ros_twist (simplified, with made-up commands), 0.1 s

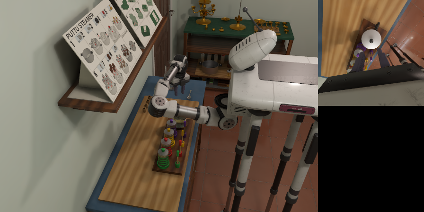R 524 -254 1068, 0 0 -100, -78 -63 0, 37. Base. Camera 293 1251 2113, 19 -78 -60, -98 -22 -2

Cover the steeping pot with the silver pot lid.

finished: true
